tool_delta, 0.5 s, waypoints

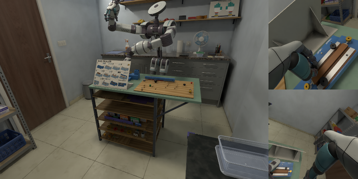R -244 -99 1715, 0 100 0, -63 0 -78, 119, tips 21 -14 152, 30 130 154, 6 130 155. L -125 481 1609, 7 99 8, 59 -11 80, 12, tips 22 -42 153, 35 -72 154, 8 -75 154. Base. Camera 1395, -2 41 91, 100 4 0

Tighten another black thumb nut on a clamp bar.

R500499499500500500500t500500500 L499499501501493557489t503471489i497514494m500514493 B500500500
